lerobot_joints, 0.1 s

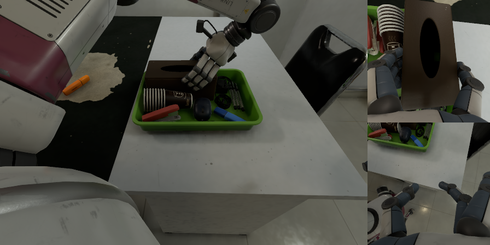R joints 155 52 81 128 -77 -51 105, 586 -58 188, 29 58 -76, 90 -44 0, 41, tips 0 -30 144, 23 103 129, 0 29 146, -23 103 129. L joints 153 29 44 74 107 107 73, 671 390 86, -39 53 -75, 75 66 8, 107, tips 0 67 145, 23 -58 147, 0 -58 147, -23 -57 146. Torso joints 19. Camera 312 57 384, 46 48 -75, 72 -69 0
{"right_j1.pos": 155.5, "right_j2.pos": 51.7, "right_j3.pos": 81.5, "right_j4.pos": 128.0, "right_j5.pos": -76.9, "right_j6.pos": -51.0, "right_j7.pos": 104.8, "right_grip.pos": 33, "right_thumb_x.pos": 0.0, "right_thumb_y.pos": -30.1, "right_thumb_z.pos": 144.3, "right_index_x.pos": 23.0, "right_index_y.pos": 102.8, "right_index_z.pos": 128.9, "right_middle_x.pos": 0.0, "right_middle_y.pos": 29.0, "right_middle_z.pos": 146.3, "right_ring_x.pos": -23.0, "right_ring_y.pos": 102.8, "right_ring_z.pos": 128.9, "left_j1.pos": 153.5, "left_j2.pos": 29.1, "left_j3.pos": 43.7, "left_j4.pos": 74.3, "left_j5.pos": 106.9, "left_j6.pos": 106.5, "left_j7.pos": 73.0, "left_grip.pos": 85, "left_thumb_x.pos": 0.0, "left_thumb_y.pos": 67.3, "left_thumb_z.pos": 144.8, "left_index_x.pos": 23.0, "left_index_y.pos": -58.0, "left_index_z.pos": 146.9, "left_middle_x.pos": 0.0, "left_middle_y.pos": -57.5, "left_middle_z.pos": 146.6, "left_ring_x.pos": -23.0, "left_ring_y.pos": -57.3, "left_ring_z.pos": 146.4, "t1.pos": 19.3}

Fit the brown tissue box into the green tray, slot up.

{"right_j1.pos": 155.5, "right_j2.pos": 51.7, "right_j3.pos": 81.5, "right_j4.pos": 128.0, "right_j5.pos": -76.9, "right_j6.pos": -51.1, "right_j7.pos": 104.8, "right_grip.pos": 34, "right_thumb_x.pos": 0.0, "right_thumb_y.pos": -30.3, "right_thumb_z.pos": 144.3, "right_index_x.pos": 23.0, "right_index_y.pos": 102.8, "right_index_z.pos": 128.9, "right_middle_x.pos": 0.0, "right_middle_y.pos": 29.1, "right_middle_z.pos": 146.2, "right_ring_x.pos": -23.0, "right_ring_y.pos": 102.8, "right_ring_z.pos": 128.8, "left_j1.pos": 153.4, "left_j2.pos": 29.0, "left_j3.pos": 43.7, "left_j4.pos": 74.1, "left_j5.pos": 106.9, "left_j6.pos": 106.7, "left_j7.pos": 72.7, "left_grip.pos": 87, "left_thumb_x.pos": 0.0, "left_thumb_y.pos": 68.9, "left_thumb_z.pos": 144.7, "left_index_x.pos": 23.0, "left_index_y.pos": -60.0, "left_index_z.pos": 146.9, "left_middle_x.pos": 0.0, "left_middle_y.pos": -59.6, "left_middle_z.pos": 146.6, "left_ring_x.pos": -23.0, "left_ring_y.pos": -59.3, "left_ring_z.pos": 146.4, "t1.pos": 19.2}
